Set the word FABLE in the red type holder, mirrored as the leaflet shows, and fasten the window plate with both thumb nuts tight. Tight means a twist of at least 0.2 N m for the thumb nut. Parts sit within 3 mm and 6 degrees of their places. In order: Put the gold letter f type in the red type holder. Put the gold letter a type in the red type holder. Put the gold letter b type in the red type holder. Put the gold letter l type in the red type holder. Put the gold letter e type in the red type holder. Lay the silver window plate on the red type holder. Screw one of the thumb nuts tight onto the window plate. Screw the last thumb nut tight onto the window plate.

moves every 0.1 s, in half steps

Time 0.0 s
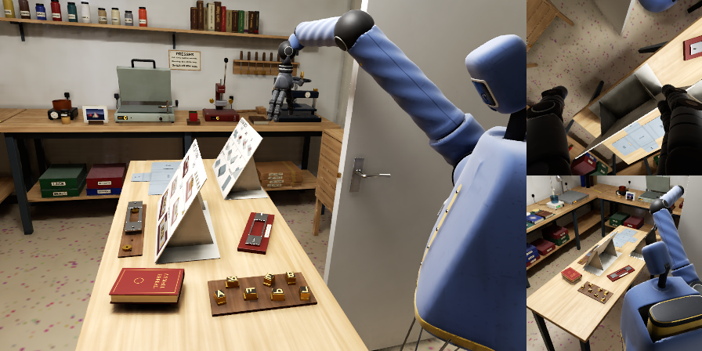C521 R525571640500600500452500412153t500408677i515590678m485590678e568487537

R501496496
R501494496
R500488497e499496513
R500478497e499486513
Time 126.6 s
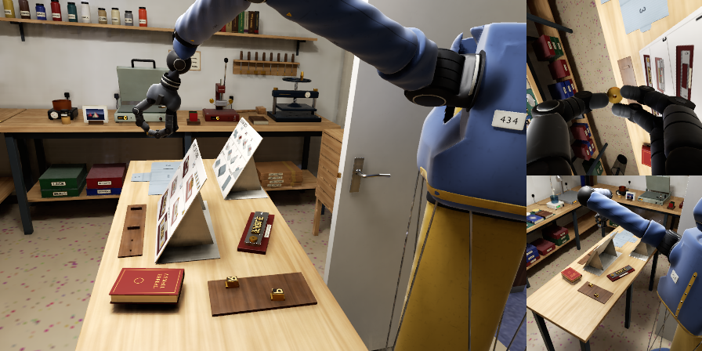C521 R410575547457590507589544491010t500480659i515518662m485507660e499463450

R613438500503502511500
R622456500501500504500
R627478500500500500500m500500501
R630500500e518480484
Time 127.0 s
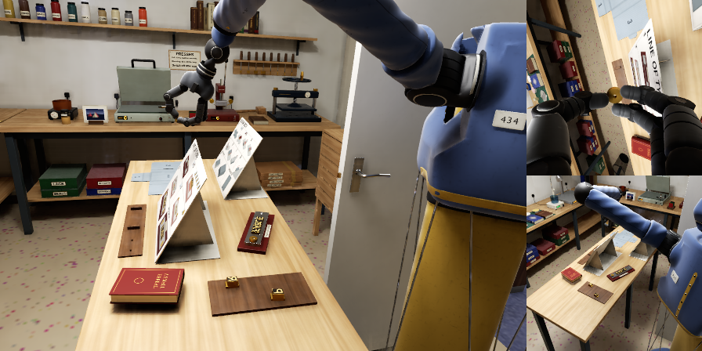C521 R435564547451587509586550491010t500480659i515518662m485507660e508455440

R630520500
R627536500499502496500
R622552500497502492500
R615564501496500487500
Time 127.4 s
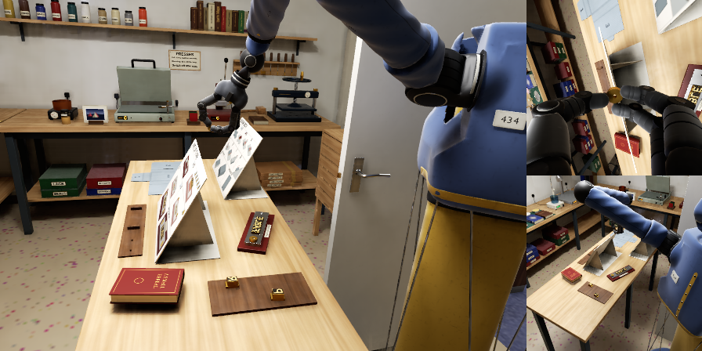C521 R463572546452587509587548489010t500480659i515518662m485507660e510453439

R606574501496500482500
R600582501496502476500
R593590503494502472500
R586596501494500469500e460550534
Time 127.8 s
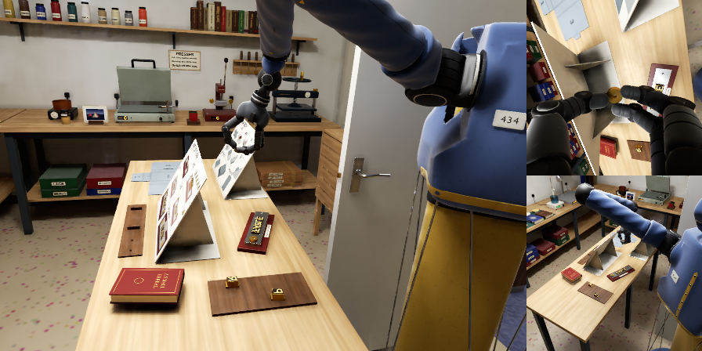C521 R484590546466594507593534487010t500480659i515518662m485507660e503459445

R576602500494500469500
R569606501493502470500
R559610503494502472500
R551612503496500473500
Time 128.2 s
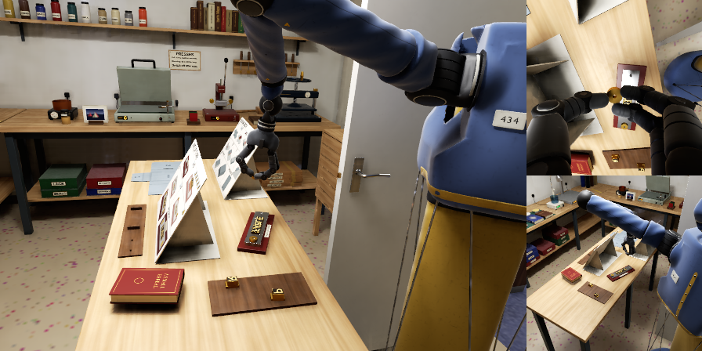C521 R500615546488599502598512486010t500480659i515518662m485507660e494473453

R538608501497500480500
R528600500497502486500i500488492m500501501
R520580500
R511558500500500497500
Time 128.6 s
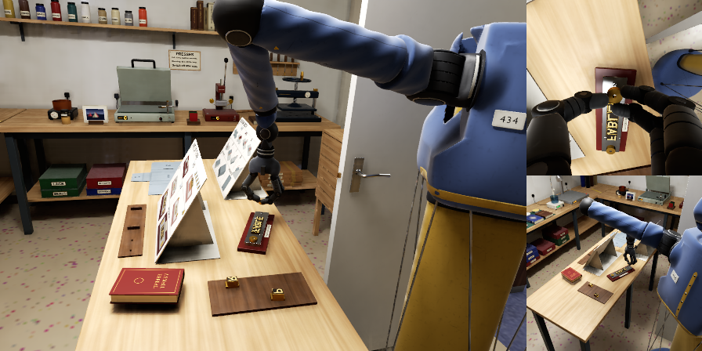C521 R506638546499600500599501485010t500480659i515518661m485507660e488487461

R507534501
R503518500
R503506500
R503500503
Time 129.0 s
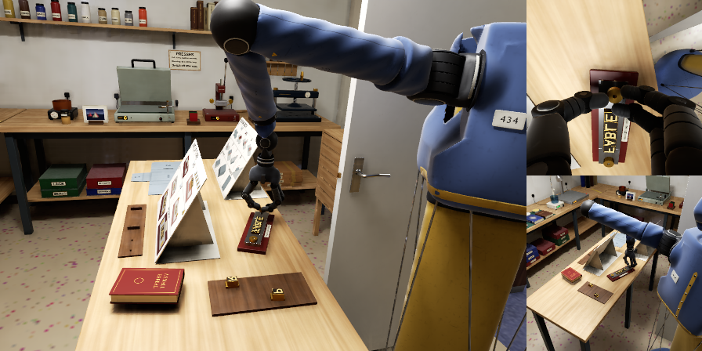C521 R506644546500600500599500485010t500480659i515518661m485507660e487490462

R503498503
hold
hold
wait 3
R500498503
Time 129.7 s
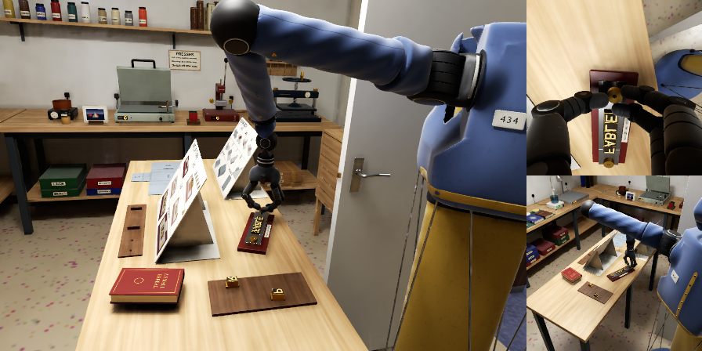C521 R507644546500600500599500485010t500480659i515518661m485507660e487490463

hold
hold
R504496501
hold
R501498501
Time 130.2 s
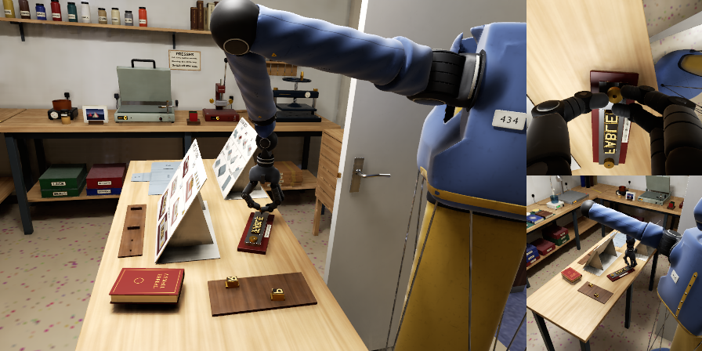C521 R506644546500600500599500485010t500480659i515518661m485507660e487491463

R499500499
hold
R500500500
R501500501
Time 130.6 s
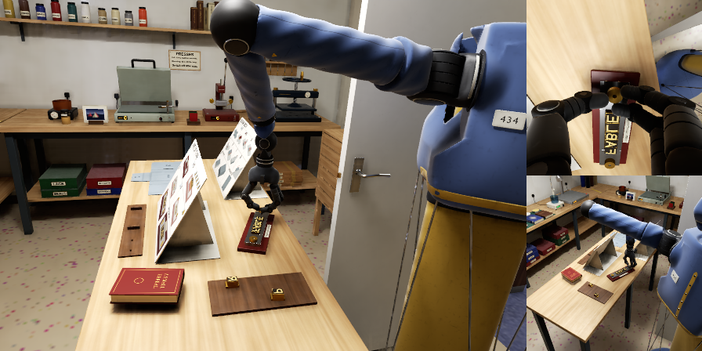C521 R506645546500600500599500485010t500480659i515518661m485507660e487491463

hold
hold
hold
R504502501500494500500
R504506501500490500500
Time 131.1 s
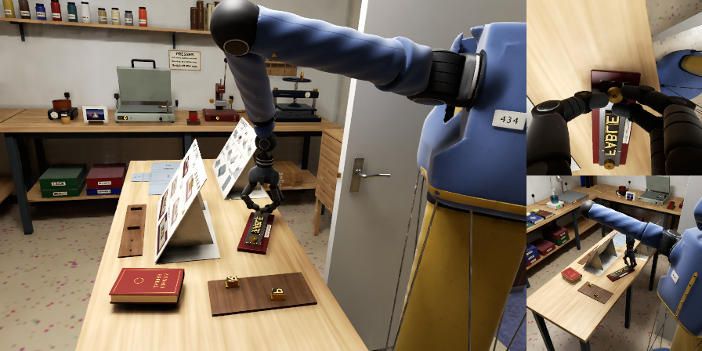C521 R506645546500600500599500487010t500480659i515518661m485507660e486491463

R504506501500490500500
R503504500500498500500t500508495i500487492
R503504500500524500500
R500506500500552500500
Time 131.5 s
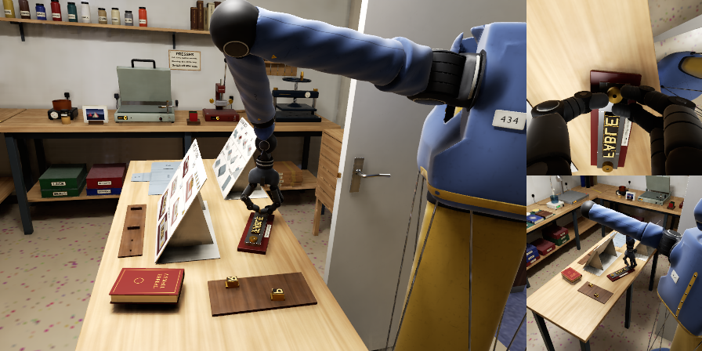C521 R506646546500600500599500483010t500480658i515518661m485507660e486492463

R500506500500566500500
R500506500500566500500i500488493e497486520
R500506500500542500500
hold
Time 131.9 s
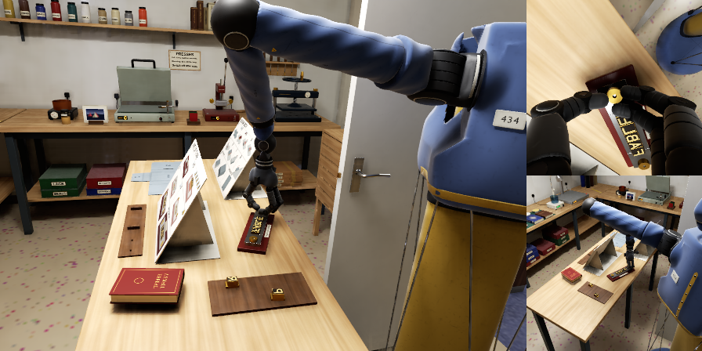C521 R506646546500600500583500444010t500480658i515518660m485507659e486488466

hold
R501502499500496500500t500506497i500491495
R501502499499492499500t500502499i500497498m500500501
R501502499499482499500t500499500i500501500m500501500
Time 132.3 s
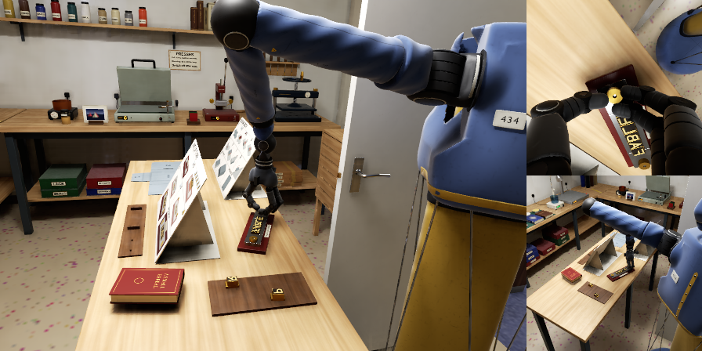C521 R506646546501600500584500446010t500480658i515518660m485507659e486488466

R501502499500468500500t500498500i500502500m500502500
R506502497500452500500t500496500i500503500m500504500
R508502494499444501500t500495500i500504500m500506501
R516500484499460501500t500495500i500506500m500516501
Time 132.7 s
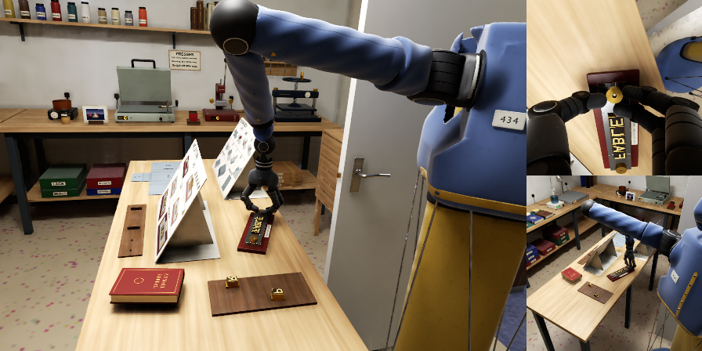C521 R506647545500600500597500477017t500476658i515521660m485510659e486491464

R521498482500480500500t500498500i500503500m500514501
R514496503t500499501
R507498530
R517498545t500503500
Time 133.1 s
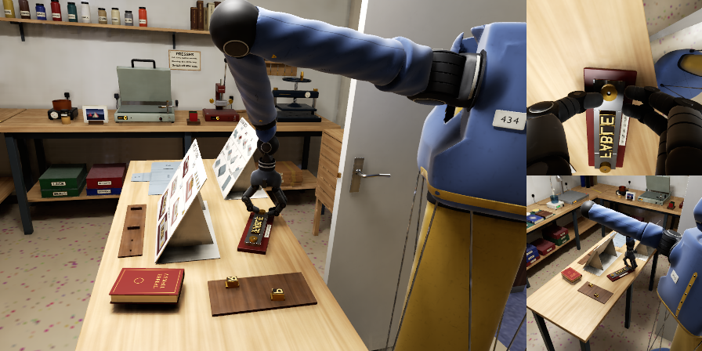C521 R508647545500600500599500486030t500471659i515525660m485524660e486492464

R525498548t500504499
R501500538
R467498521t500506498
R462496487t500501499
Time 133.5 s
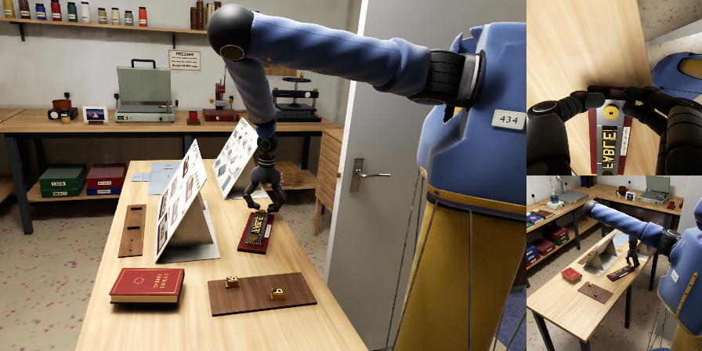C521 R508647553500600500599500485027t500475659i515525660m485524660e484494470

R479498459
R492498452t500499500
R500498460m500495499
R520498472
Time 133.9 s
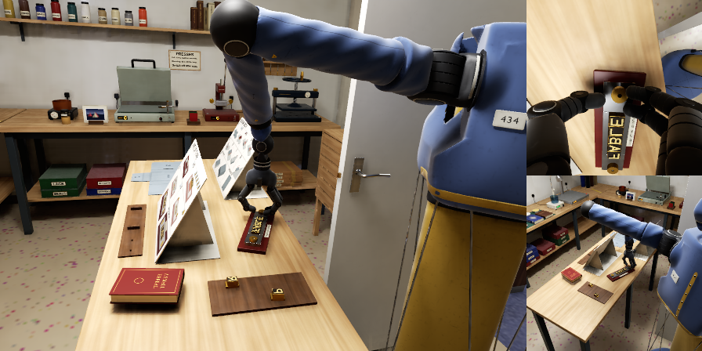C521 R504647545501600500599500485028t500475658i515527661m485525660e487491462

R534500486i500497499m500499499
R527498513m500501500
R511496534i500499500m500501500
R520498548
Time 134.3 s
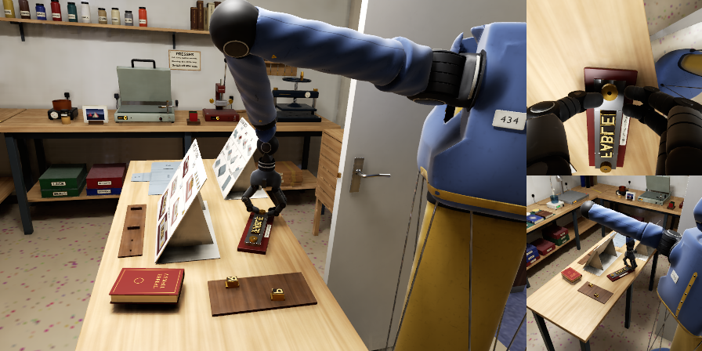C521 R508647545500600500599500486030t500472659i515524660m485524660e486492464

R525498548
R501498538t500505499
R469498520t500505498
R463498486t500501500
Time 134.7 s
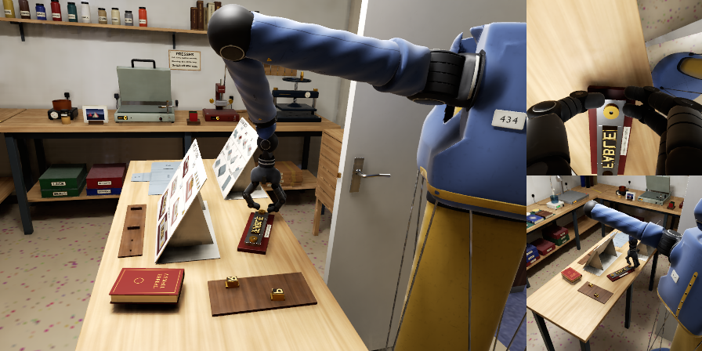C521 R507647553500600500599500485027t500475658i515524660m485524660e484494470

R477498460
R490498453m500497500
R500498460m500495499
R520498469
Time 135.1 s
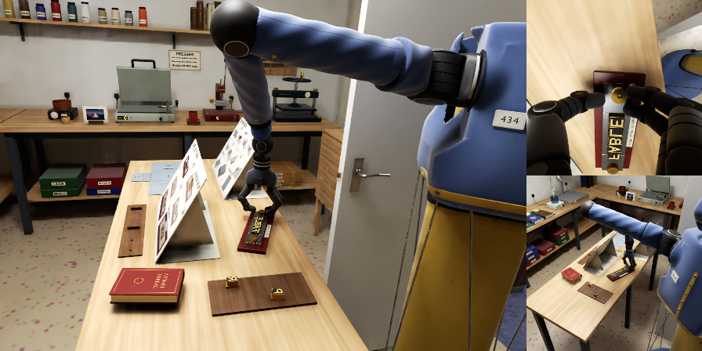C521 R504647546501600500599499485029t500475659i515526661m485525660e486492462

R535500484m500499500
R525498511
R510496533
R518498547
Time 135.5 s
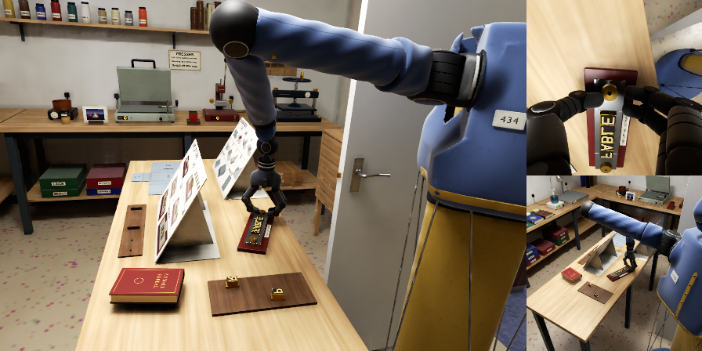C521 R508647545500600500599500486030t500472660i515524660m485524660e486492464

R525498548
R501498538t500505498
R469498520t500505498
R465496487t500501500
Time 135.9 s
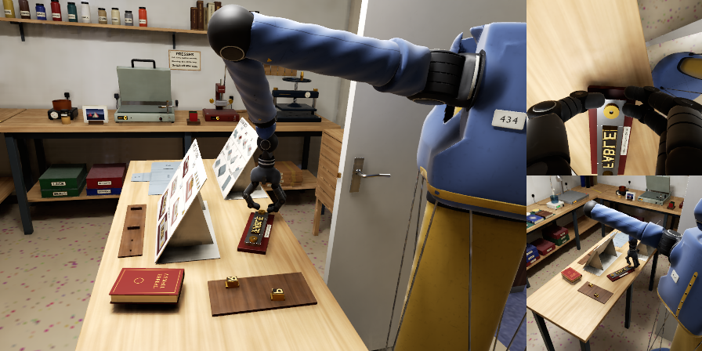C521 R507647553500600500599500485027t500475658i515524660m485524660e484494470

R477496460
R490498453t500499500
R500500460m500496498
R518500470m500498499
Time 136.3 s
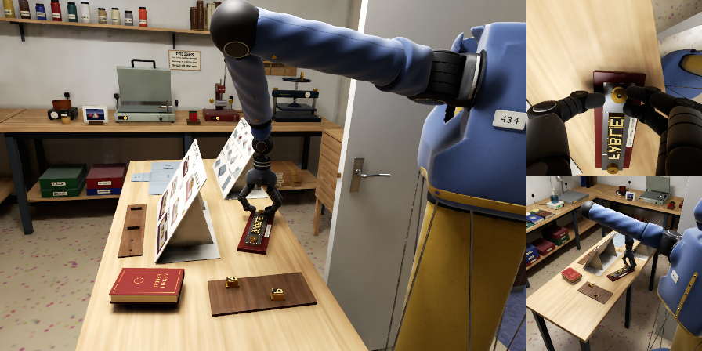C521 R504647545501600500599499485029t500475658i515526661m485524660e487492462

R534500486
R527498510
R511496531
R518496547m500501501
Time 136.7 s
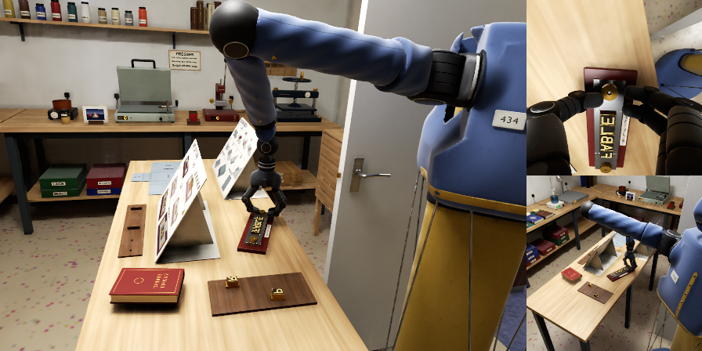C521 R508647545500600500599500485030t500472659i515524660m485524660e486493463

R527496549t500503499m500501500
R501498538t500505499
R466498520t500506499e497498514
R462498487t500501500
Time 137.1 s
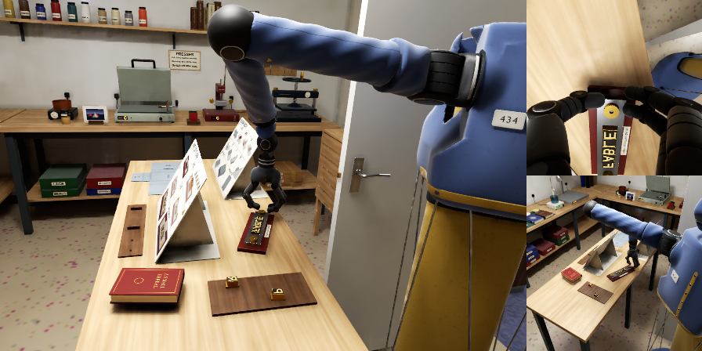C521 R508647553500600500599500485028t500474659i515524660m485524660e484494470

R479498459
R492498452m500497500
R501498462m500495499
R520498472
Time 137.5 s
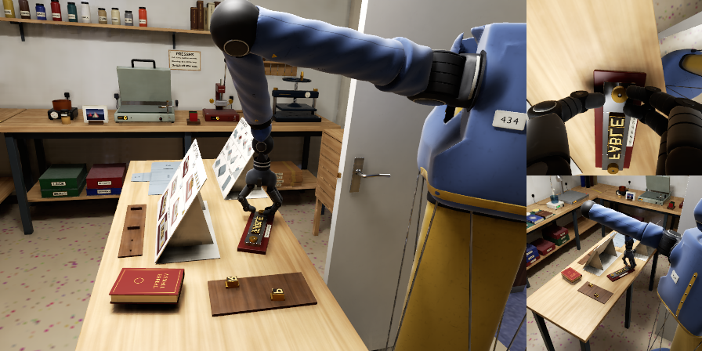C521 R504647545500600500599500485029t500475659i515526661m485525660e487491463

R534498486m500499500
R527498513
R511498534
R520498548
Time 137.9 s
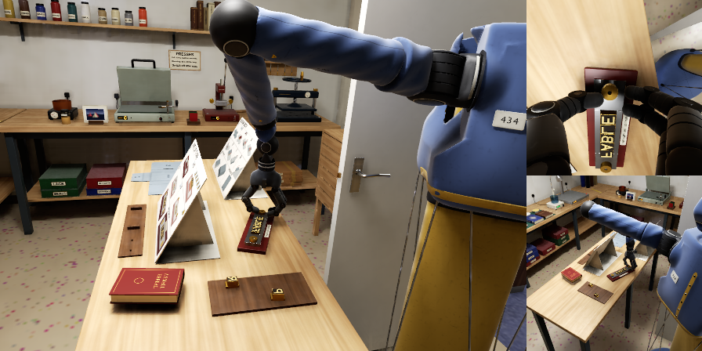C521 R508647545500600500599500486030t500472659i515524660m485524660e486492464

R525498548
R501498538t500505498
R467498518t500505498
R463498486t500501500
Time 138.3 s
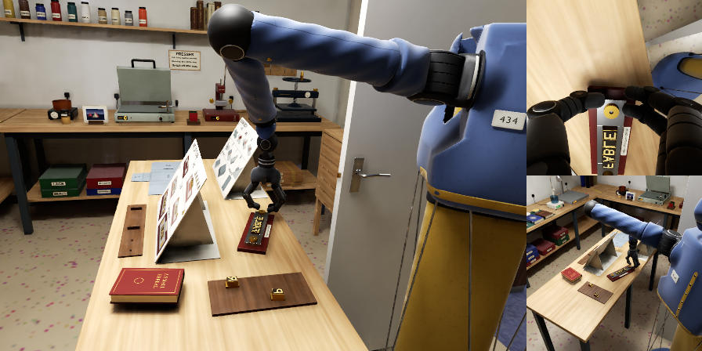C521 R506647553500600500599500485027t500475658i515524660m485524660e484494470

R479498459
R490498453
R500498460t500499500m500496499
R520498472
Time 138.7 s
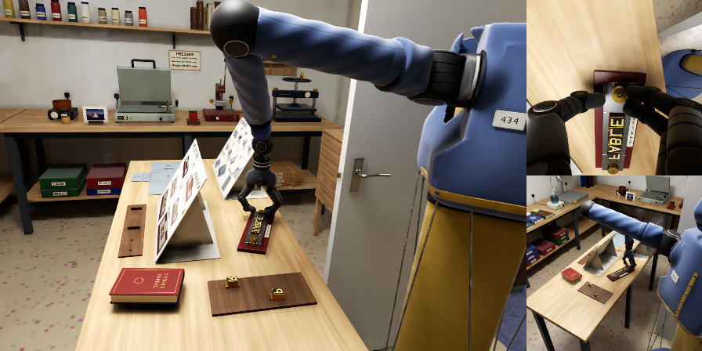C521 R504647545501600500599500485028t500475659i515527661m485524660e487492462

R534498486
R527498513
R511496534
R520498548
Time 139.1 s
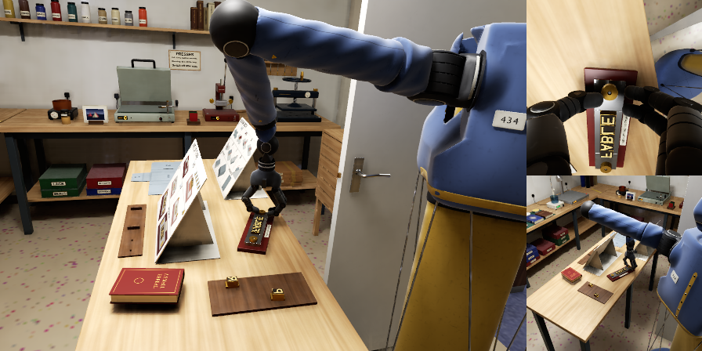C521 R508647546500600500599500486030t500472659i515524660m485524660e486492464

R530498547t500503499
R527498530t500505499
Rt500506498
Rt500501500
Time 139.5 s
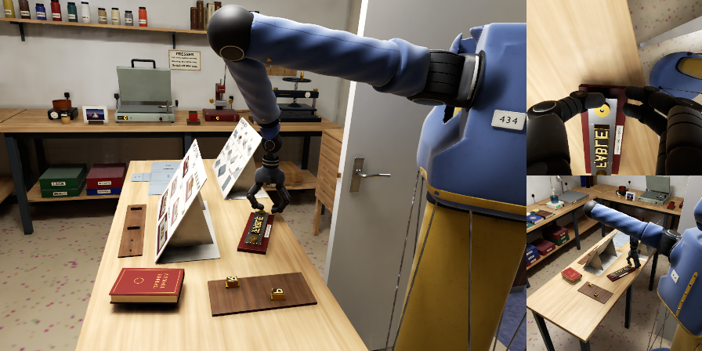C521 R512647552500600500599500485027t500475659i515524660m485524660e484494470

hold
R497498503t500499500
R476500510
R456500513
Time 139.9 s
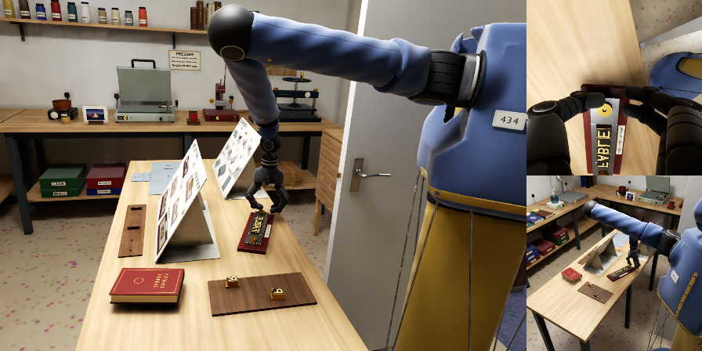C521 R509647552500600500599500485027t500475659i515524660m485524660e484494470

R463498489
R480498460
R492498452m500497499
R500498458m500495499
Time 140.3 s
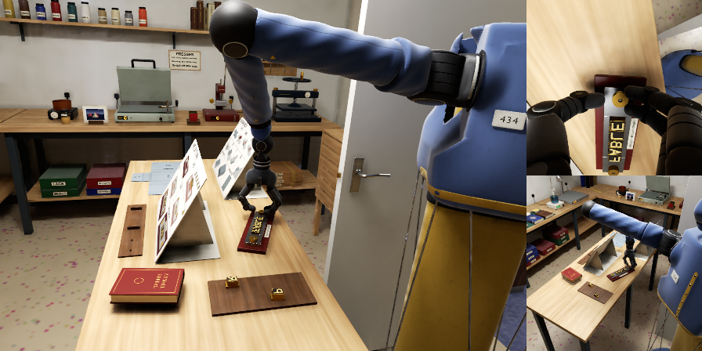C521 R504647547501600500599499485029t500475658i515525661m485526660e486492464

R520498469
R533500484m500499500
R525498511
R513496533m500501500
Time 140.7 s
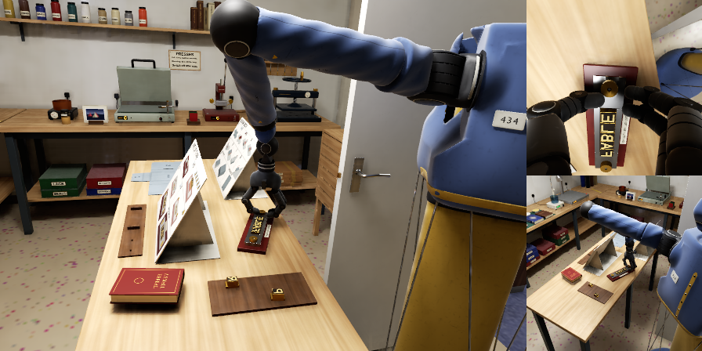C521 R508648543500600500599500485028t500474659i515524660m485523660e486492462

R520498548
R525498548t500503499
R500498537t500505499
R467496518
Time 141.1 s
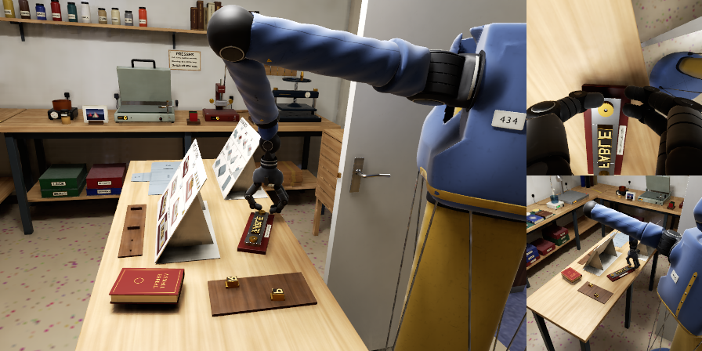C521 R509648552500600500599500485028t500474659i515524660m485524660e484494470

R466496486t500501500
R483498460
R493498453t500499500
R499500462m500497500
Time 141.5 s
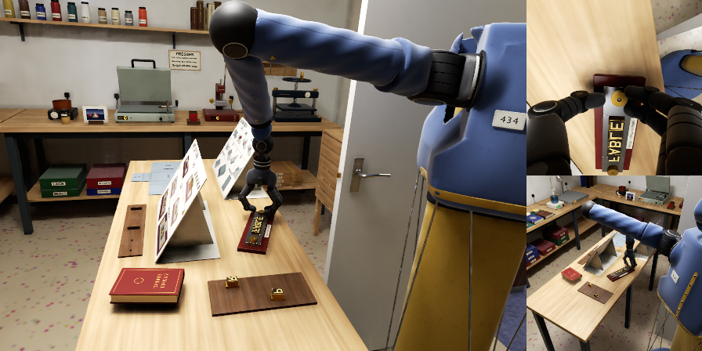C521 R504647546501600500599500485028t500475659i515525661m485525660e486492464

R517498475
R533498487m500499500
R527498510
R511498531
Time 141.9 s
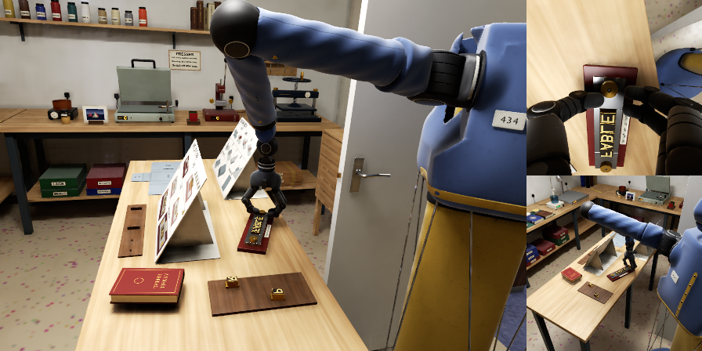C521 R508647544500600500599500485030t500472659i515524660m485524660e486492462

R517496542t500502499
R523496545t500503499
R499498538t500505499
R469498523t500506498
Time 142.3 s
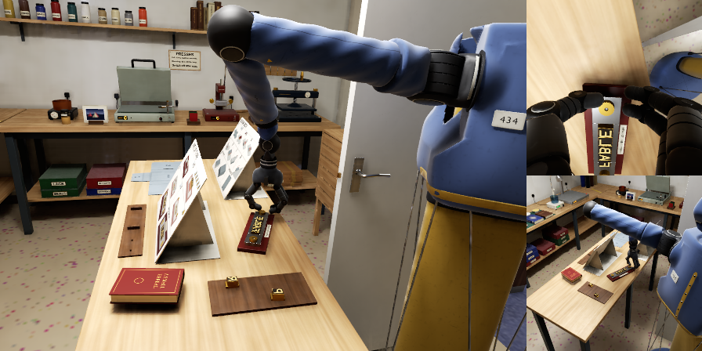C521 R509647552500600500599500485028t500474659i515524660m485524660e484495470

R469498489t500501500e504492490
R484498459
R492498452
R499498462t500499500
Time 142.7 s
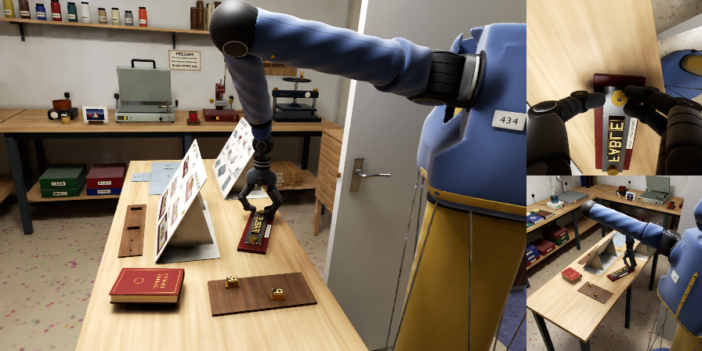C521 R504647546500600500599500485028t500475659i515525661m485525661e486492464

R517498475
R533498487
R525498511
R513496533
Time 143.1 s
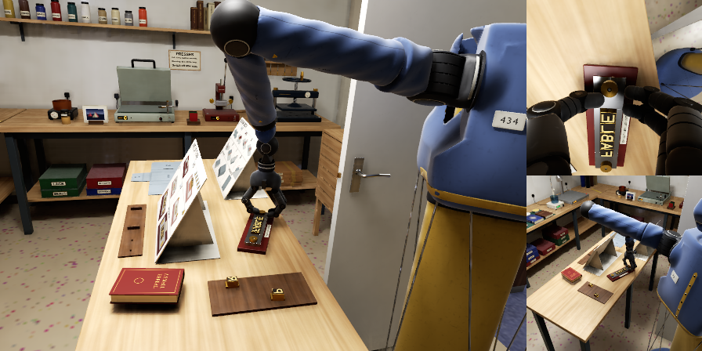C521 R508647544500600500599500485029t500473659i515524660m485524660e486492463

R518498544
R525498542t500503499
R524498527
Rt500506498
